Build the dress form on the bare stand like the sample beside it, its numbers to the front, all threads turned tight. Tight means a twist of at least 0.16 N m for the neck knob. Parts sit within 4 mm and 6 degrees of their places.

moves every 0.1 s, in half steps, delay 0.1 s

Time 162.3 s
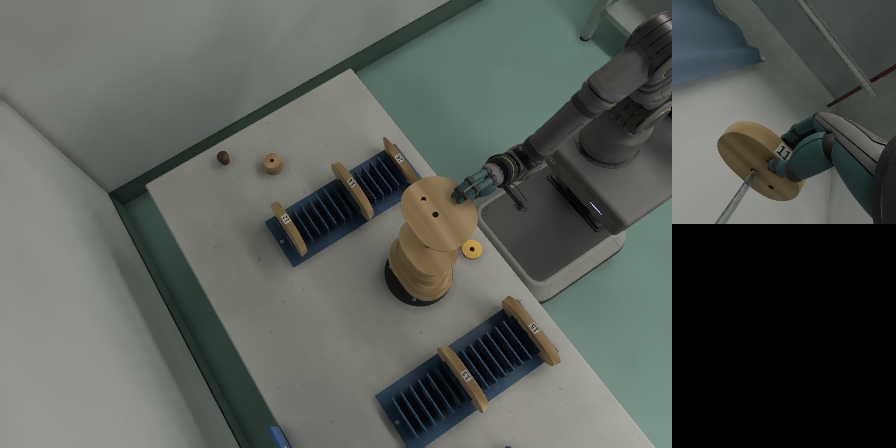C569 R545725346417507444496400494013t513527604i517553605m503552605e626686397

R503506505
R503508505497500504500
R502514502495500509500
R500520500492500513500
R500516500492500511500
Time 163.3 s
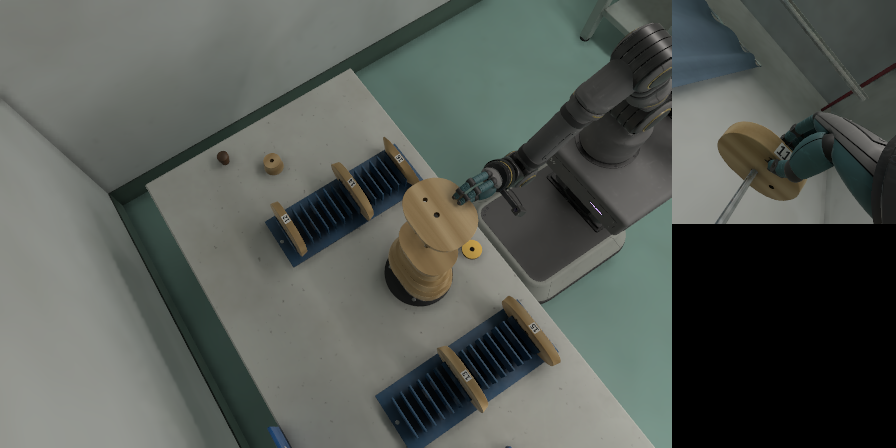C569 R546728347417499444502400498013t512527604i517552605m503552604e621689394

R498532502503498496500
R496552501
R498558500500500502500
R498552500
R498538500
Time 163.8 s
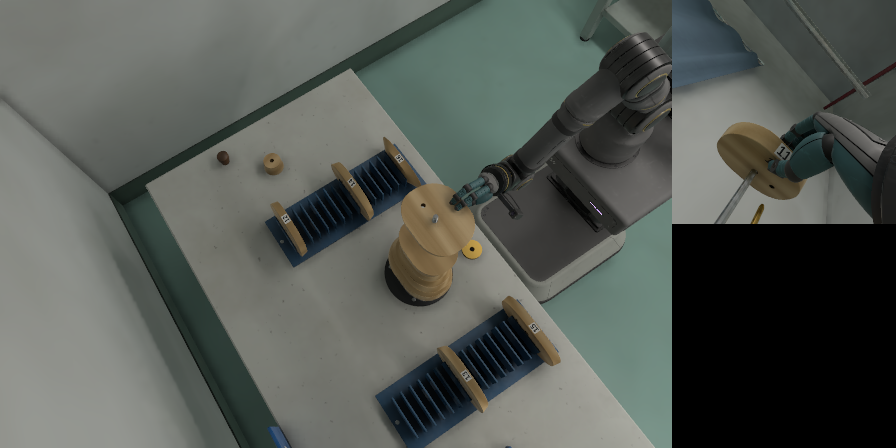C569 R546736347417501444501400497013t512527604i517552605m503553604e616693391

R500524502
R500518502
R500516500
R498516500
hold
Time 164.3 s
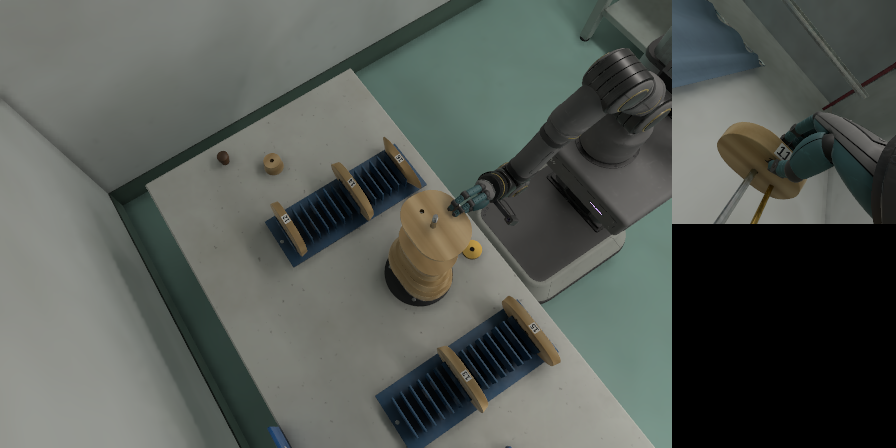C569 R546743347417500444502400497013t512527604i517552605m503553604e611697388

R500506502
R500500502
hold
hold
Rt501508498i500495499m500497499
R500500500t499500500i500499500m500499500
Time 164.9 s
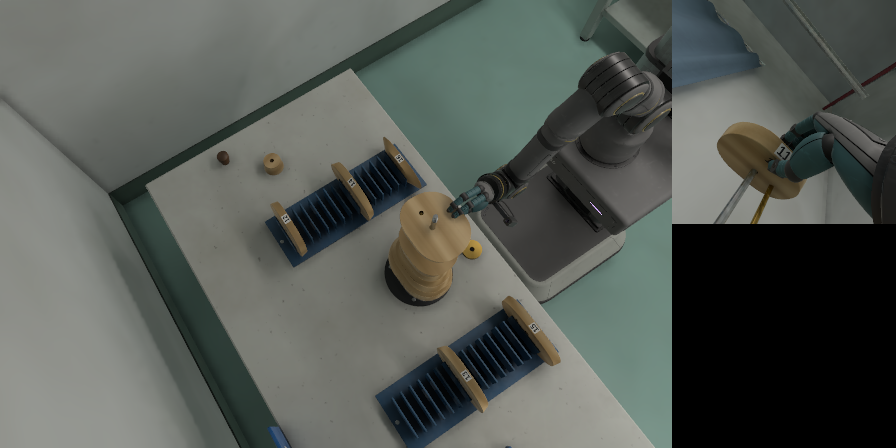C569 R546744347417500444502400497013t512527604i517552605m503553604e610698387

Rt500499500i500501500m500501500
Rt500499500i500502500m500502500
R498500500t500499500i500503500m500503500
Rt500498500i500503500m500503500
Rt500497500
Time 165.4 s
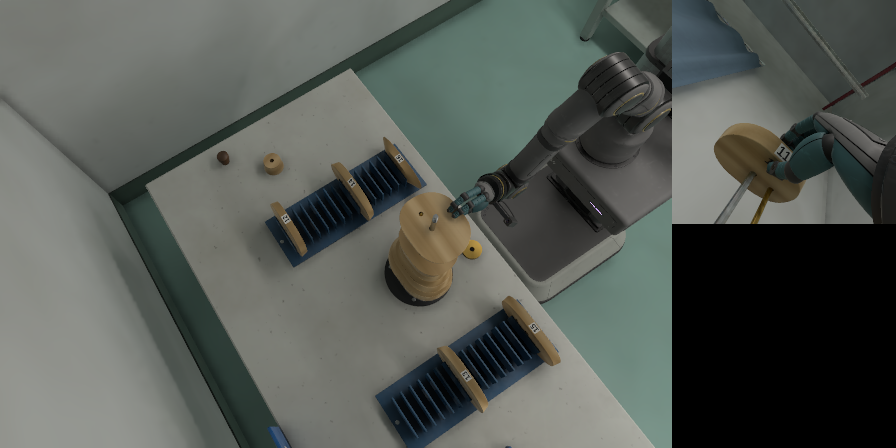C569 R546744347417500444502400497018t512524605i517555605m503555605e610698387

hold
Rt500498499
hold
R500502502t501499499
R500506502t501500500
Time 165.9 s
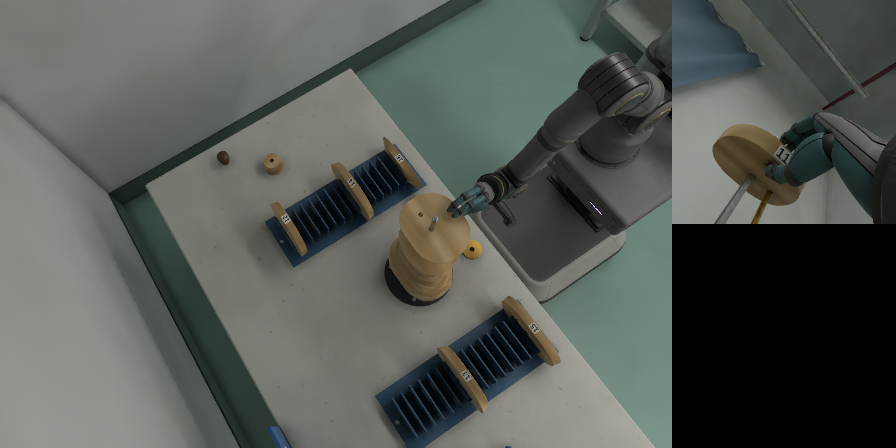C569 R546745347417500444502400497024t512520604i517557605m503557605e610698387

R498516500503500494500
R496528497506500485500t500502500
R494542497512502473500
R494550497517504466500
R495556495519504462500
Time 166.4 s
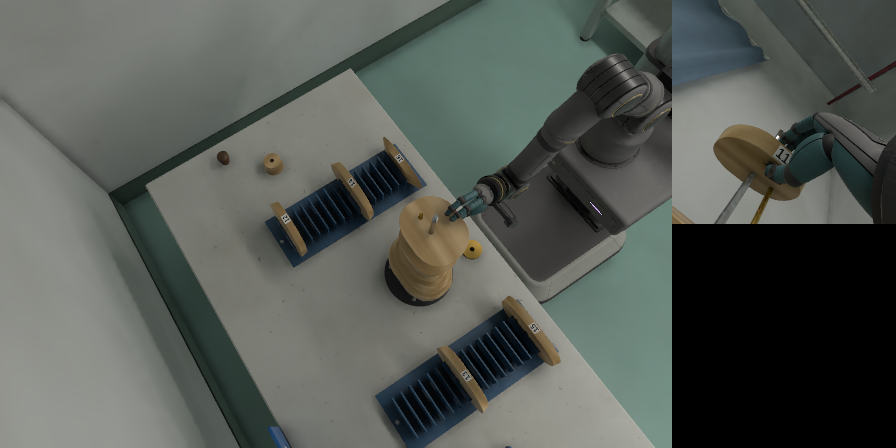C569 R545750346417509445494400493024t512520604i517557605m503557605e609699387

R495556495519504462500t499500500
R502544502516502470500t500500501
R518526513511502481500
R521512535508500485500
R506512559511500481500t500501500
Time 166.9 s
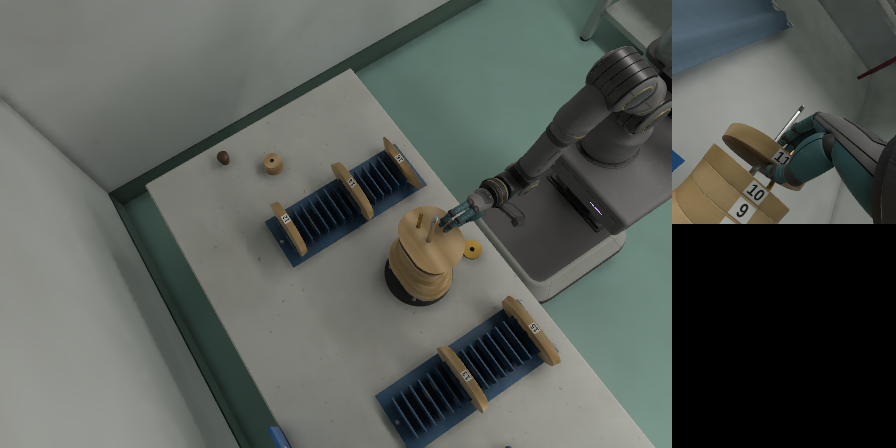C569 R546761346421536450470407481024t512520605i517557605m503557605e613696388

R480518584516500476500i500501500
R458526599521500469500m500501500
R445530603523500465500t500500499
R437528600523500463500m501501500
R433526587524500461500
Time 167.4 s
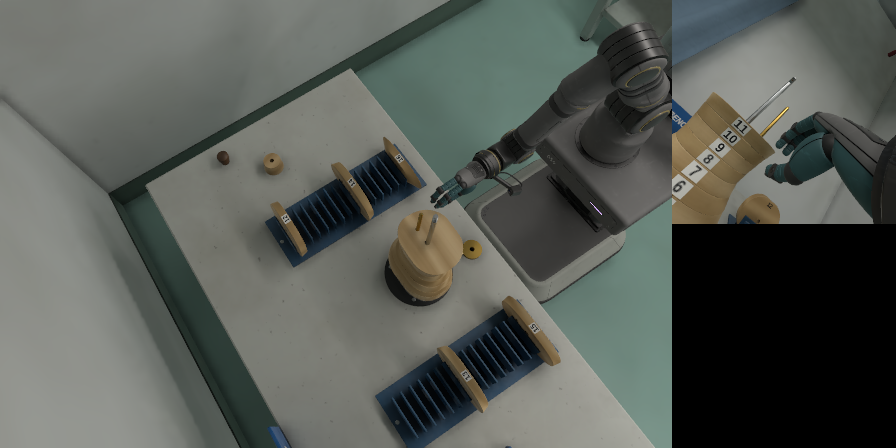C569 R542767365431557455452418469024t512521605i517557605m503557605e616691397

R429522575524500461500t501500500
R423518562526500461500
R418516553525500463500
R415514544525502463500
R414514538523502463500
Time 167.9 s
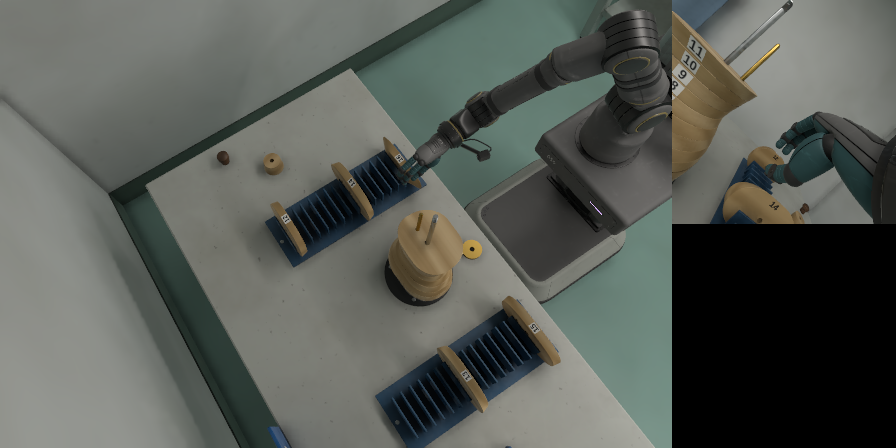C569 R526773382452582468431443455025t513521604i517557605m504558605e615691402

R412514534523502463500
R411516532523500463500
R410520524525500463500
R406530511525500463500
R410538495523502465500
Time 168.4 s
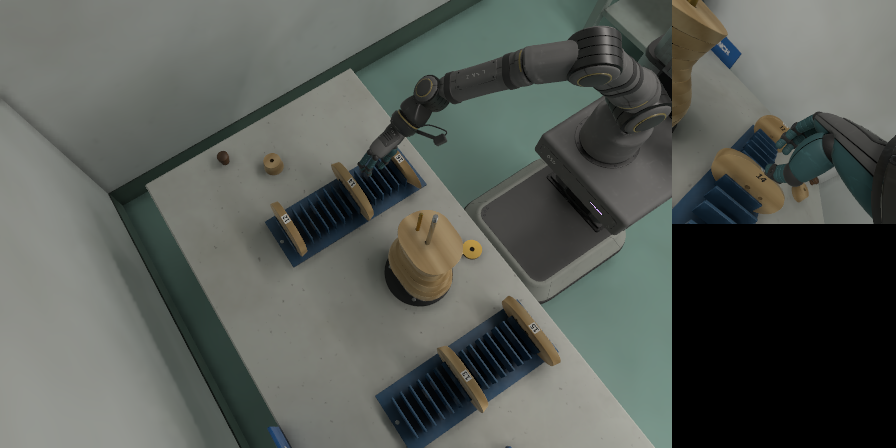C569 R506777390479597485419474448024t513521604i517557605m504558605e602700401

R421544485520502471500
R446538480515500478500
R472522486
hold
hold
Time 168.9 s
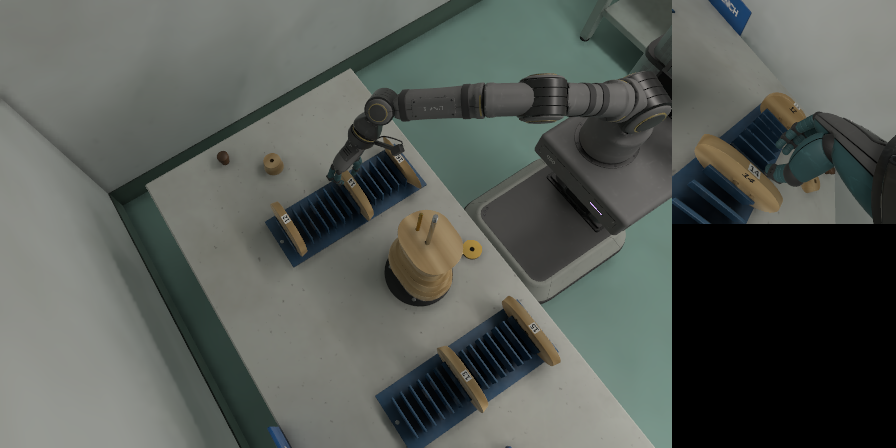C569 R491786389500600500416500446024t513521604i517558605m504558605e588723397

hold
R500500498
hold
hold
R502500498
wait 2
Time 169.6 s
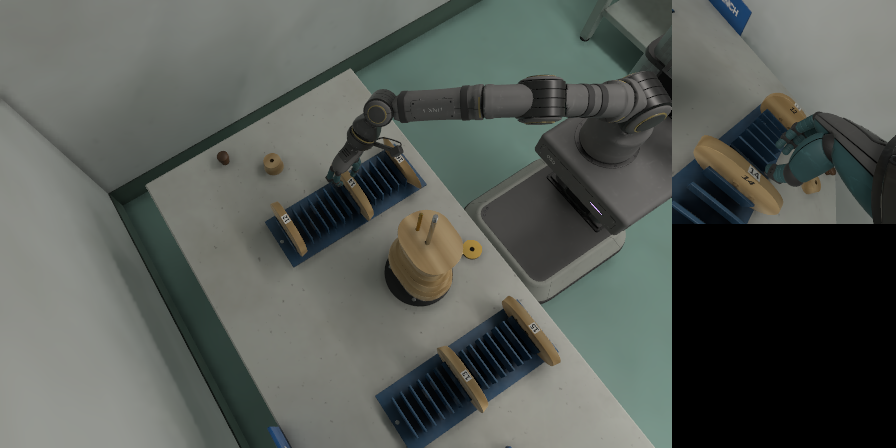C569 R491786388500600500416500446024t513521604i517558605m504558605e588723397

hold
B501500500
B508500500
B521500500
B537499500
B550499500
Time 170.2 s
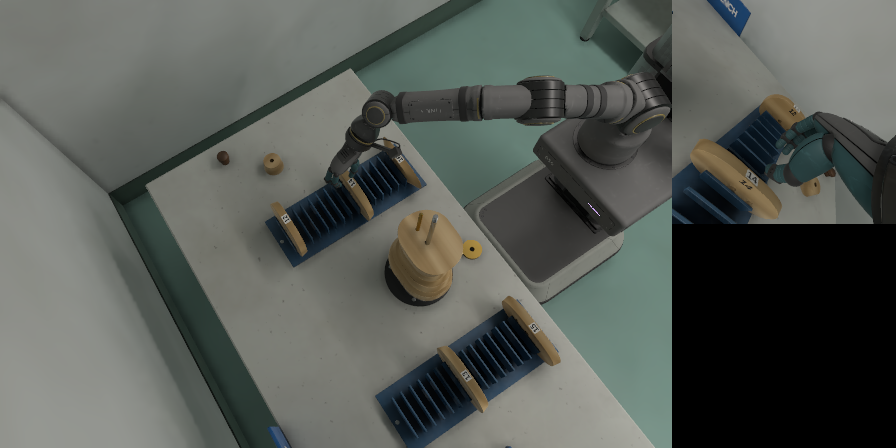C569 R489785387500600500416499446024t513521604i517557605m504558605e585723395

B557499500
B560499500
B558499500
B552499500
B541499500
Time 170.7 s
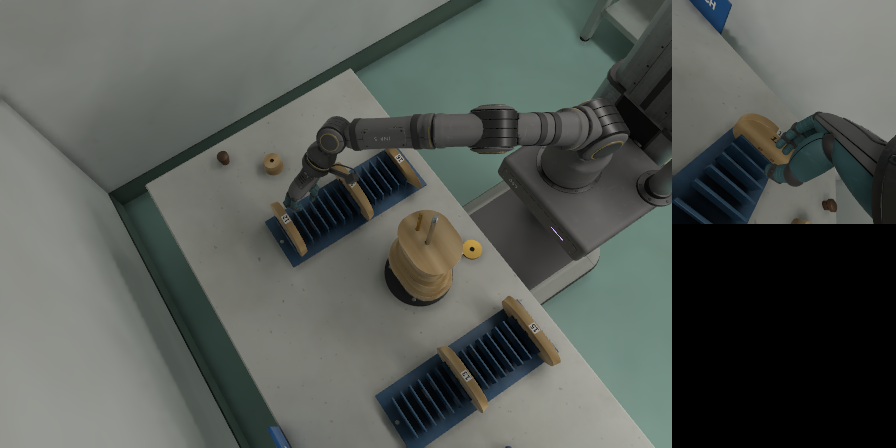C569 R464786371500600500416500446024t513521604i517558605m504558605e561723380

B528500500
hold
hold
hold
hold
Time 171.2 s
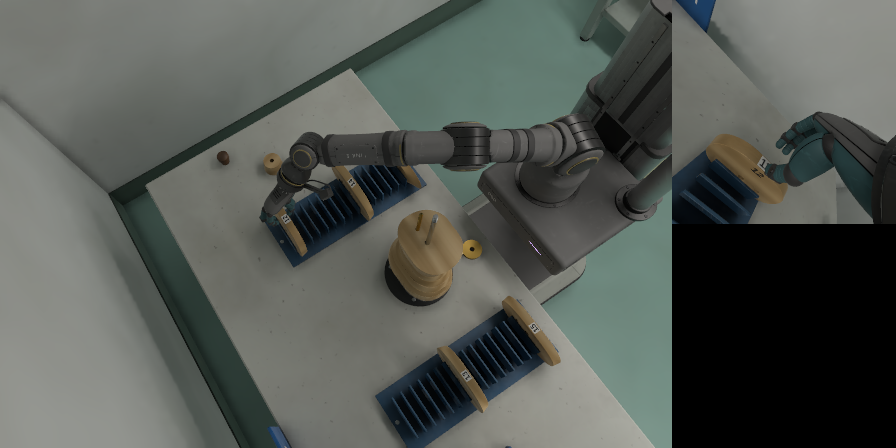C569 R454786365500600500416500446024t513521604i517558605m504558605e550722373

hold
hold
hold
R502518502
R504536503
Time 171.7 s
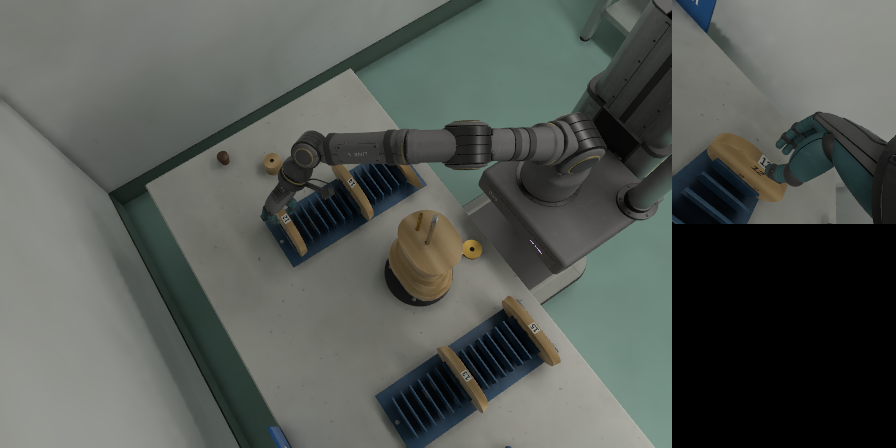C569 R454786365500600500416500446024t513521604i517558605m504558605e550723373

R504548503
R502546502
R502530502
hold
R500502500
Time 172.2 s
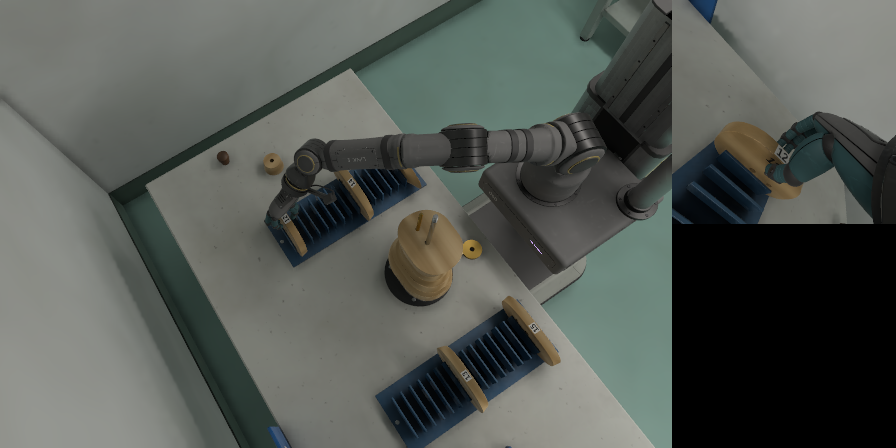C569 R454795365500600500416500446024t513521604i517558605m504558605e549725373

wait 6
R502498502
hold
hold
hold
R500500500t500502500i500498500m500498500
R500502500t500505500i500495500m500496500
hold
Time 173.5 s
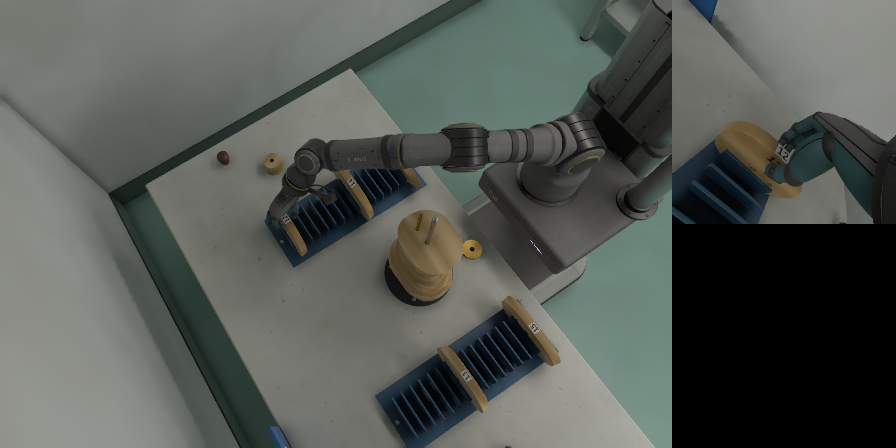C569 R454795366500600500416500446024t513521604i517557605m504558605e549725373

Rt500504500i500495500m500496500
Rt500504500i501500500m500496500
Rt500499500m500496500
Rt500505499i500495499m500499500
Rt501512496i499490497m500497498
R500498500t501518494i499488496m500495497
R500490500
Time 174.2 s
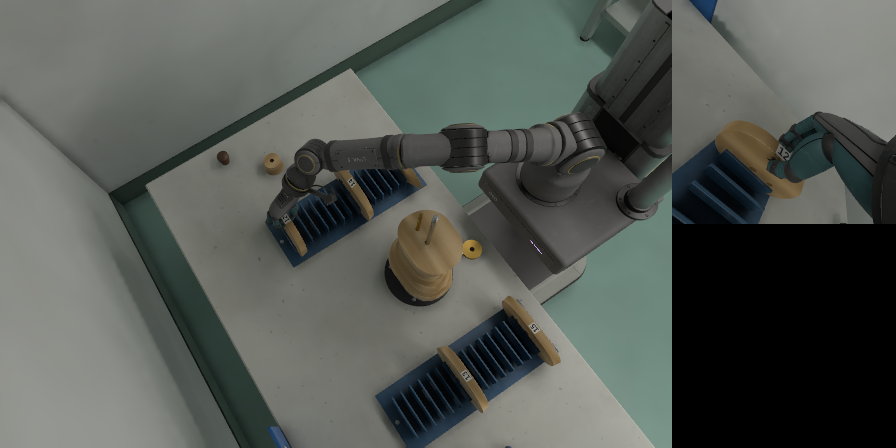C569 R454795365500600500416500446014t513526604i518552605m504553605e549725373

R500468500i499488496m500494498
R500440500
R500414500
R500396500m500495498
R502388502
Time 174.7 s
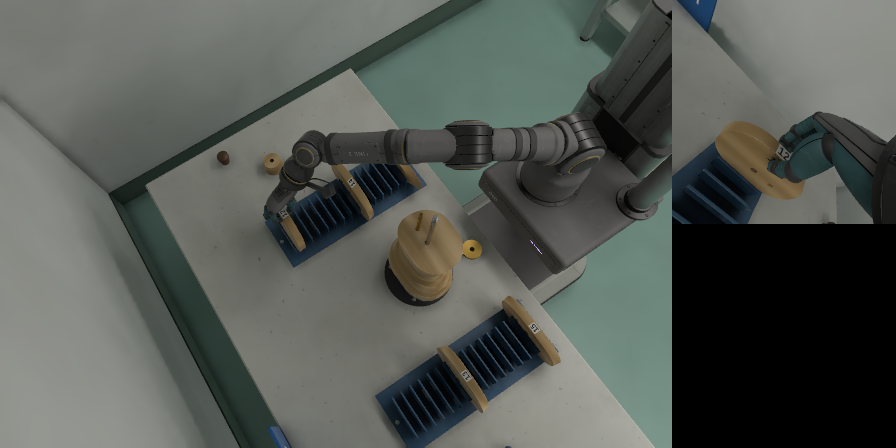C569 R454784365500600500416500446013t513527604i517552605m503552605e551722373

R502388500
R502400500
R500416500
R500450502
R500476500
